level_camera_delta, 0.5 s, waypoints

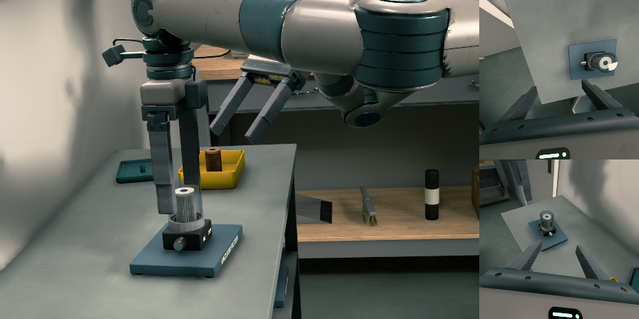R -33 352 1381, -58 65 -49, -65 0 76, 89. L -110 358 1084, -1 100 0, 21 0 98, 115. Camera 520, -2 28 96, 100 7 0

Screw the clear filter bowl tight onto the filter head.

R500500500 L501500474500497499499
